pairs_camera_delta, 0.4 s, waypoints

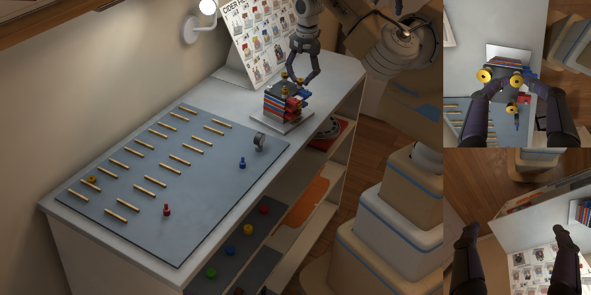R 501 -409 1493, 0 79 62, -84 34 -42, 126, tips 0 -74 146, 0 74 147. L 239 -206 1452, 0 79 62, 84 33 -42, 18, tips 0 17 146, 0 -18 147. Base. Camera 871, 0 -78 -62

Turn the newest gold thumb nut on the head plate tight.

R: position x=+1 y=+0 z=+0 rotation rx=+0.0 ry=+0.0 rz=+0.0 | L: position x=+0 y=-1 z=+0 rotation rx=+0.4 ry=-14.6 rz=-11.6 grip=+13 thumb thumb_x=+0 thumb_y=+7 thumb_z=-1 index index_x=+0 index_y=-6 index_z=-1 | base forward=+0 left=-1 turn_left=+0.0
